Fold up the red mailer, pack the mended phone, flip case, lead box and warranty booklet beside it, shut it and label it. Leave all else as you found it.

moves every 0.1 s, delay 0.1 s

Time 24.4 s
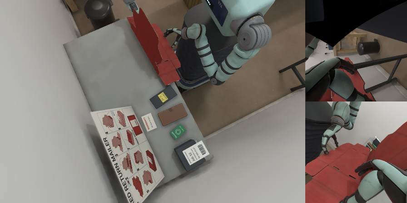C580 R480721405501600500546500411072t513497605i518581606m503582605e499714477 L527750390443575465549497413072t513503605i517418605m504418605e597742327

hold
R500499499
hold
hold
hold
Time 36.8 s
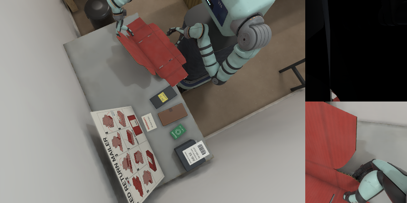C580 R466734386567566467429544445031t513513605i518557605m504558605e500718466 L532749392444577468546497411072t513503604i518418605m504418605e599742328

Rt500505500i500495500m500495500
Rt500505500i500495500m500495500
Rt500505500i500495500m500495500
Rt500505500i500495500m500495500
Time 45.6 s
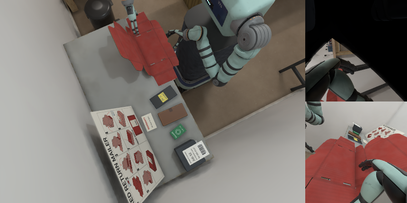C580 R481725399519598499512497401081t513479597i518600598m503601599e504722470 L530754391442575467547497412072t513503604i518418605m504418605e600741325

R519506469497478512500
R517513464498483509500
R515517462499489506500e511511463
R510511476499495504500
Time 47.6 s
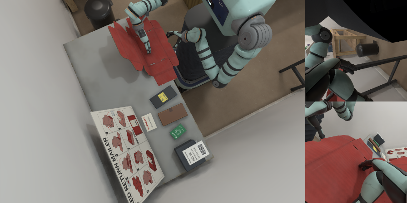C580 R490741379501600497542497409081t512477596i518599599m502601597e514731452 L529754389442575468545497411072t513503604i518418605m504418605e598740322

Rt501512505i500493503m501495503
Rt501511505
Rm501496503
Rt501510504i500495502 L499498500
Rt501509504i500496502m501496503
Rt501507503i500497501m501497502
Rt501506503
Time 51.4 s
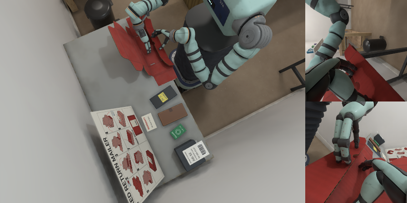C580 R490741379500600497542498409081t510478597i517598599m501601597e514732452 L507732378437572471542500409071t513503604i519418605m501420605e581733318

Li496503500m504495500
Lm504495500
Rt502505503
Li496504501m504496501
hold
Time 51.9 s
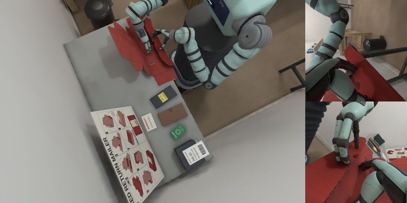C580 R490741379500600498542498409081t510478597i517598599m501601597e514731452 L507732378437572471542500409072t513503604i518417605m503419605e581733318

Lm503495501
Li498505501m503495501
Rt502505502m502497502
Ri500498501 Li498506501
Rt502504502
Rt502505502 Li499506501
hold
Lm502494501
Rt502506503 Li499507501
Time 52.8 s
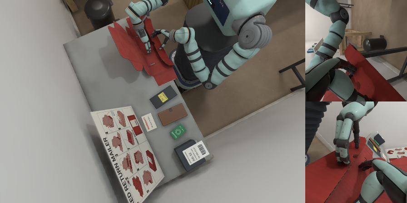C580 R490741379500600498542498409081t510478597i517598598m501601597e514731452 L507732378437572470543500410072t513503604i517417605m504419605e581733318

Ri500496501
Ri500496502m502496503 Lm502493501
L493508495
Rt503508504
Li500508500
Rt502506503
Ri501498501m502497502 Lm501492500
Rt502505502
Rt502504502i501499500 Li500506501
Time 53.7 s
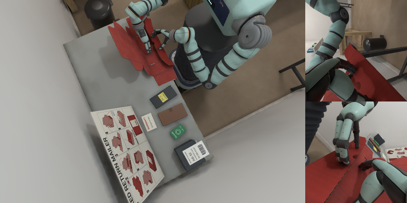C580 R490741379500600498542498409081t510478597i517598599m501601597e514731452 L507732378437572470543500410071t513503604i517419604m504419605e581733318

Li501506502m500492501
hold
Rt502505502i500498501
Rt502507503i500497502m502496503 Lm499492500
Ri500496502
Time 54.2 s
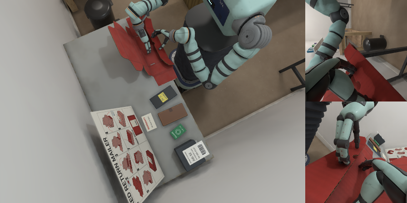C580 R490741379500600498542498409081t511478597i517598598m501601597e514731452 L507732378437572470543500410072t513503604i517419605m504418606e581733318

Li502506501
Lm500499500
Rt502506503i500497501 Li502505501m500505500
Lm500507500
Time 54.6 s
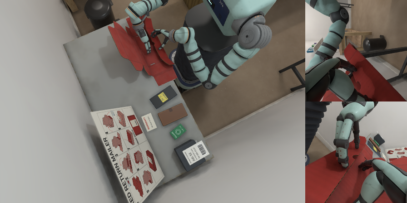C580 R490741379500600498542498409081t510478597i517598599m501601597e514731452 L507732378437572470543500410073t513503604i517420605m504414606e581733318

Ri500498501m502497502
Li503504501
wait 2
Li503504501
L495506496
L505498500498498495500
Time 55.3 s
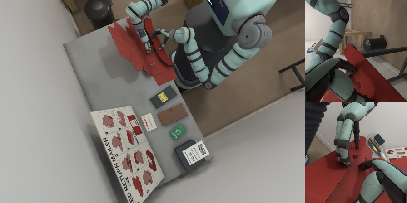C580 R490741379500600498542498409081t511478597i517598599m502601597e514731452 L507732378438573470544500410072t513503604i518419606m503418605e581733318

L515490504501498491500i503504501
L523487505504498486500i501501500
L527490502506499482500i499497499
L526495495508500479500i498496499
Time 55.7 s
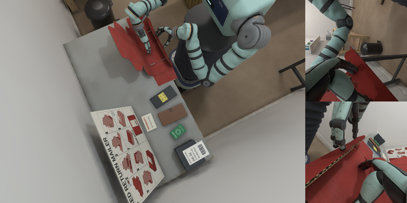C580 R489741379500600498542498409081t512478597i518598599m503601597e513731452 L516728380453584474544497410070t513503604i520422606m504418605e578734323

L525500486509499477500
L525503474506498478500
L526505463503499481500
L526506455500499483500e520482457
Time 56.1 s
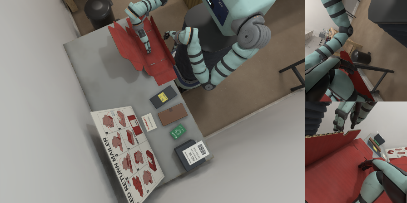C580 R490741379500600498542498409081t512478597i518598599m503601597e514731452 L529729369480596482544492410072t513503604i518419605m504418606e582730312

L526506449497498484500e525479457
L524506450496498487500e530480463
L522507455496498491500e534485472
L516511465496499498500e536499489
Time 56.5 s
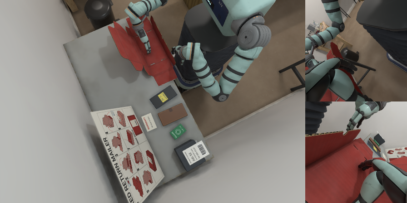C580 R490741379500600498542498409081t512478597i518598599m503601597e514731452 L541733347498597477543480412072t513503604i518419605m504418606e595722297

L509513476497499504500e535511504
L504508488498499504500e521510506
L502503496
L500501499499500500500
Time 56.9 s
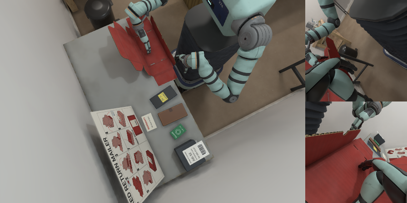C580 R490741379500600498542498409081t512478597i518598599m503601597e514731452 L542736342494597475545480413072t513503604i518419605m504418606e605726298

hold
L498500499499500501500t500502500i500498500m500498500
L493500495499500505500t500504500i500496500m500496500
L488501491499501508500
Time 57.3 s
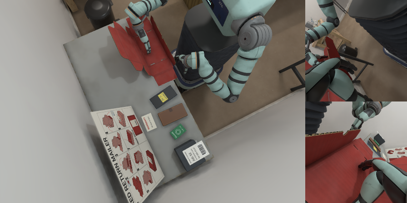C580 R490741379500600498542498409081t512478597i518598599m503601597e514731452 L541736341490596474545481413076t513505604i518416605m504416606e606727299

L485502490499501508500
L484501490498500507500e500510513
L482499493499500504500e491506508
L479497496e482499502
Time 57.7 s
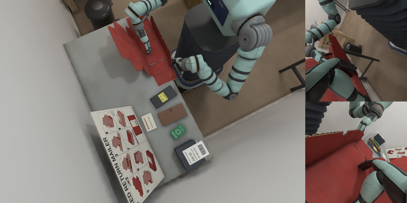C580 R490741379500600498542498409081t512478597i518598599m502601597e514731452 L533736337481594473546484413080t513507604i518415605m504414606e605731304

L476496500500499496500e472492496
L475495504501499491500m499500499e463485492
L475493509503500487500m498500499e456479490
L476494512504500483500e454475492
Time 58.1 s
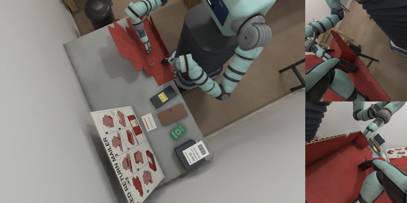C580 R490741379500600498542498409081t512478597i518598599m503601597e514731452 L524735339493596475544480412079t513507604i518415605m504415605e589724301

L479495513506502481500m499499500e458475497
L482497514509504481500e464480502
L486500516511505483500e471487507
L490502518513507485500m500499500e477493511
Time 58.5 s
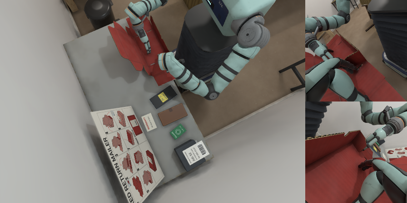C580 R490741379500600498542498409081t512478597i518598599m503601597e514731452 L516734346520597486533480408080t513507604i518415605m503415605e573715301

L496503521513510488500e483499513
L500504522511510492500m501500500
L500503514506506496500i500498499
L500501505502502499500
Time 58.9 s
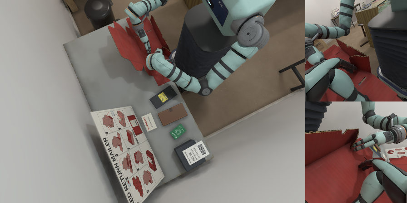C580 R490741379500600498542498409081t512478597i518598599m503601597e514731452 L516735354532595497519490402079t513507604i518416606m503414605e567715306

hold
L500499498499499501500i500498500
L500496489495496504500i500498500
L500493479491493508500
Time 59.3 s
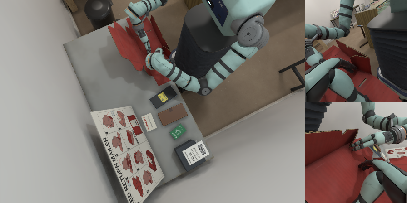C580 R490741379500600498542498409081t512478597i518598599m503601597e514731452 L516735352530595495522488403080t513507604i517413605m504414605e568714304

L503492476490492510500
L507492476489493510500
L511491477489494510500e519500486
L511490476490495510500i500501500
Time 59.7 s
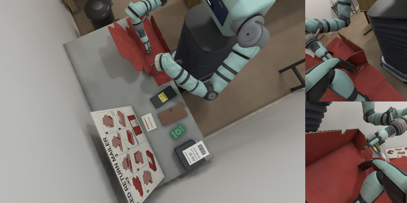C580 R490741379500600498542498409081t512478597i518598599m503601597e514731452 L518731341515597482535477409080t513507604i517413605m504414605e576714298

L501488467494496506500
L491486460498497501500
L491490473500498500500
L496496491500499500500
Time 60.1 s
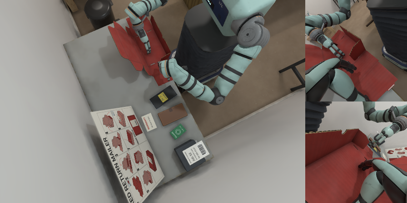C580 R490741379500600498542498409081t512478597i518598599m503601597e514731452 L517727328511597477541475412080t513507604i517414605m504414605e580709292

hold
L500500500
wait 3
L499500500
hold
L500500500
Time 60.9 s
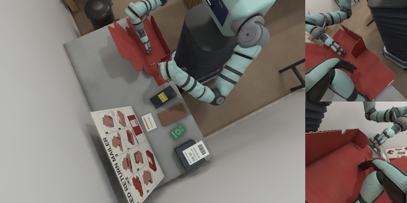C580 R490741379500600498542498409081t512478597i518598599m503601597e513731452 L517727327511597477541475412080t513507604i517414605m504414605e580709292

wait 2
L490500487e495500503
L481501474e491498504
L478501471e489496504
L477503471e487496505
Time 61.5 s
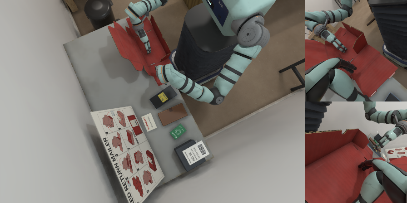C580 R490741379500600498542498409081t512478597i518598599m503601597e514731452 L511727319512597478541475412080t513507604i517414605m504414605e577708293

L471513473e481501512
L467522479e476505520
L471517497
L479508513
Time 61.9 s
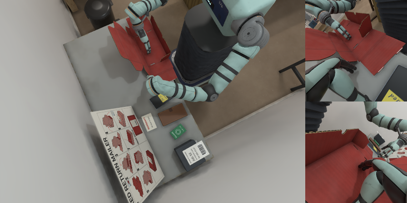C580 R489741379500600498542498409081t512478597i518598599m503601597e514731452 L499734310512597478541475412080t513507604i517414605m504414605e568709300

L493503518
L505501517
L511500516
L512499515
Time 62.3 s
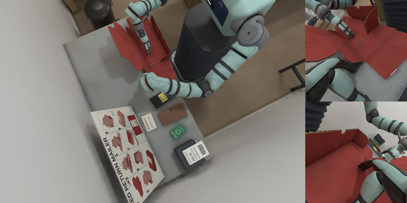C580 R490741379500600498542498409081t512478597i518598599m503601597e514731452 L498735318511597477541474412080t513507604i517414605m504414605e568711301

L512497514
L513495514i501500500
L512492517e504503498
L511491519e501502500
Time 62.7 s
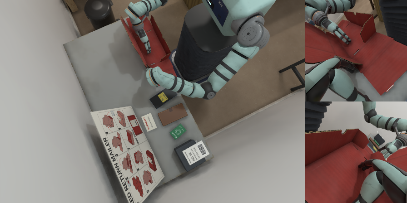C580 R490741379500600498542498409081t512478597i518598599m503601597e514731452 L503734324511597477541475412080t513507604i518415605m504414605e571712300

L508491522500499499500
L505492525500498499500
L501494527501496500500
L498496527501492500500m500497499
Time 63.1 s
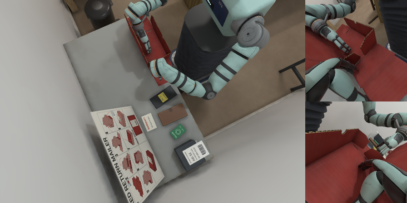C580 R490741379500600498542498409081t512478597i518598599m503601597e514731452 L507730334512597477543474414079t513507604i518415605m503416606e570712301

L494500525500488500500
L490503522500485500500m500498500e490506514
L487505519501483500500e491507516
L486506515500484500500e492506514
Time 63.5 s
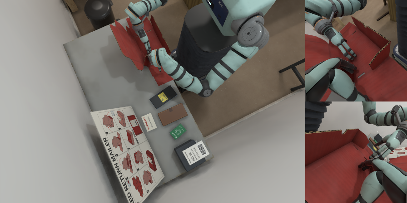C580 R490741379500600498542498409081t512478597i518598599m503601597e514731452 L504731345516597480559474424080t513507604i518415605m503414605e566714306

L491504508500490500500
hold
hold
L501498498500501500500
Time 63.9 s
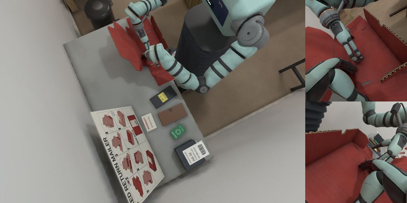C580 R490741379500600498542498409081t512478597i518598599m503601597e514731452 L501732348519597482568474432080t513507604i518415605m504414605e564714308

L505493492500506500500
L509487486500512500500
L511486481500513500500
L511487478500512500500m499500500
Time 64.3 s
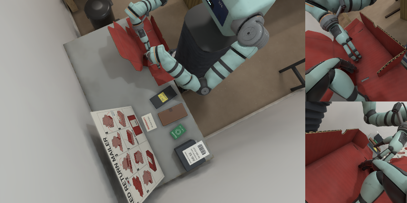C580 R490741379500600498542498409081t512478597i518598599m503601597e514731452 L503729344516597480560474424080t513507604i518415605m504413605e566711303

L510488474500511500500
L509490473500510499500m500501500e509493487
L506495483500506499500e505497493
hold
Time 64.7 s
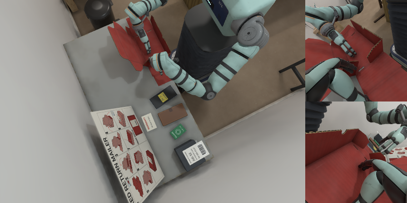C580 R490741379500600498542498409081t512478597i518598599m503601597e514731452 L508724334513597478548475416080t513507604i518415605m503414605e570709297

hold
L499499500
R500508501i500497501 L500497500t500502500i500498500m500498500
R500495500t501504502i500499500m501498502 L501488500502497501500t500507497i500493497m500492498
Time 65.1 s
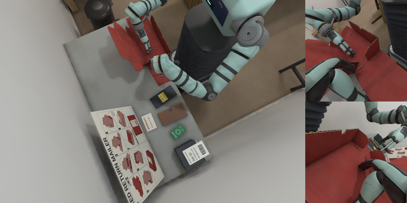C580 R490741379500600498542498409081t512478597i518598599m503601597e513731452 L508724333513597478547474416080t513507604i518415605m503414605e570708297

R501479501t501501500i500502499m501500501 L501479504503494502500t500510496i500491496m500490497
R502464507501500500500t501497498i500505497m500502499e479481506 L498481520505489504500
R504458516502500501500e477477513 L495489537507485507500
R506466531503500501500e480478527 L491497549508482508500m500499499e491522526
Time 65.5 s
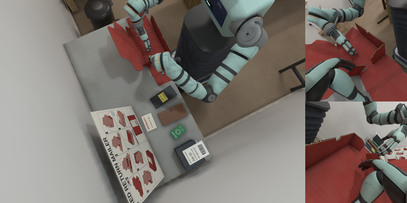C580 R490730381500600500542500409081t513478597i518600597m503602598e505724456 L506718339510598485559482421080t513516601i518406601m503405603e568708298

R507476545505500501500e485481541 L489503553508481507500e489525532
R507484555506500502500e492482550 L489510548508483507500e494528533
R507488560507500502500t500499500e499481555 L491518539507487506500t500499500e501529532
R510489561506500503500e507482556 L496527525504492504500e510529527
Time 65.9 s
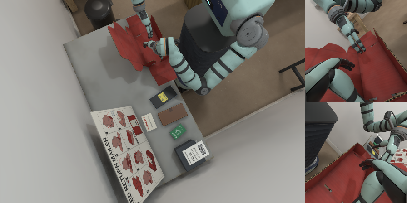C580 R492721402496600507542508409081t513477596i518602596m503602597e501716477 L501720360502600498578497438080t513517600i518405601m503404602e566718311

R513492560504500505500e517486556 L499534512502496503500
R518498559499500509500e536502554 L501533504501498502500
R521505553495499513500e553519544 L502528501
R514520533497499509500e551528520 L502522500
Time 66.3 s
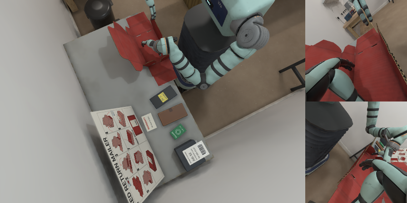C580 R498719428484598507540513409081t513476596i518602596m503602597e517718500 L500734366499600501582501443080t513516601i518405601m503404602e573728318

R505533511e539532496 L501516500
R501539501 L500515499
R501537499 L500514499
R501523500 L501513499t500499500
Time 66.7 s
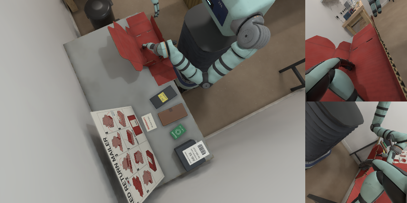C580 R500733433479598505540513409081t513476596i518602596m503602597e534731496 L500740366498600502582503443080t513518600i518405601m503405601e575730319

L501513498
Lm501499502
hold
R500499499 Lt500497501
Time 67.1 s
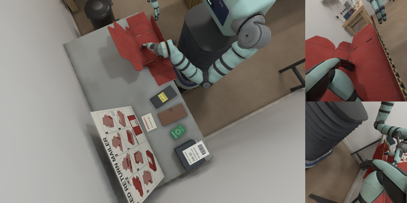C580 R500737433479598506540514409081t513476596i518602596m503602597e535732496 L500740366498600501582503443080t513518599i518405601m503405601e575730319

hold
R495500498498500502500t500501500i500501499 Lm501498503
R487502496496500506500t500506503i500498501m500498501e509513483 L501513498
R482503495495500507500t500502501i500499501e509515478 Lt501497501
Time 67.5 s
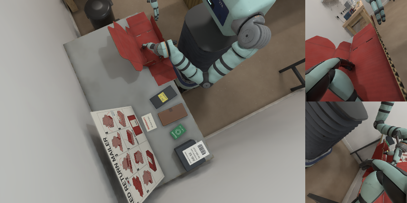C580 R498738433475597502540512409081t513478596i518602596m503602597e537735492 L500740366497600501582503443080t513517599i518405601m503405602e575730319

R481501494496500506500t500503502m500499501e504511480 Lt501497501
R481499492497500505500t500510504i500495502m500497501e496506483
R482497489t500518506i499490504m500494502e488502486
R484495485501500499500e478497490
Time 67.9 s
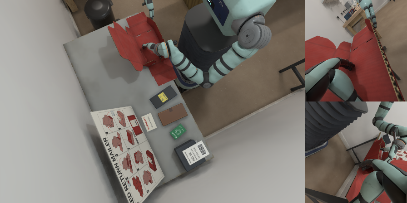C580 R489738428469595498539511409081t513491602i517594599m504597599e536738484 L500740366497600501582503443080t513517599i518405601m503404602e575730319

R485494481504501495500t500508502i500496502 Lt501497501
R488494477506501491500t500485495i501507498m499505499
R491494474508500488500t500482494m499507498
R495495474510499484500m499508498 Lm500499501
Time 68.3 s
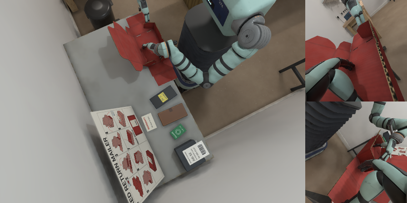C580 R485736420481598507541514410081t513484600i518598599m504599599e519730482 L500740366497600501582503443080t513517599i518405601m504404602e575730319

R498496476509497482500i500502499e460474487
R501498478507495481500m499503499e469479483
R505501479506494480500e477483482
R509503481504492482500 Lt500496502
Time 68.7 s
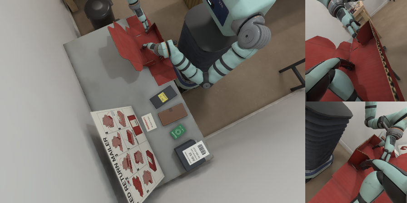C580 R487736410508598520551513415081t513478597i518599598m503603598e504720475 L500740366497600501582503443080t513517599i518405601m504404602e575730319

R515505483501489485500m500499501
R514505487499491489500m500498501
Rm501497501
Ri500502499
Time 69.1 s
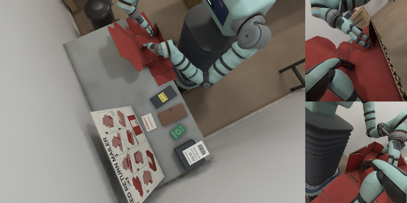C580 R492737405522595522562504421081t513478597i518599598m503601599e501719470 L500740366497600501582503443080t513517600i518405601m504405602e575730319

R500499500 Lm500498501
R496497503500502503500 Lt500495502
R488494510500506509500
R484492516499508513500 Lt501495502
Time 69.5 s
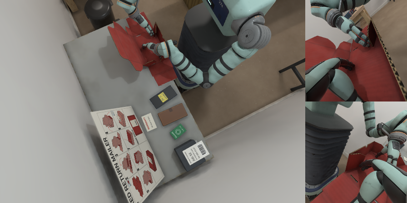C580 R490736407516596521558508419081t513478597i517601597m504601599e502718473 L500740366497600502582503443080t513517600i518405601m504405602e575730319

R485491520498508514500i501500500e508504518
R488491523497506514500e511506518
R490491524498505514500e513505520 Lt502494502
R482490523499505511500
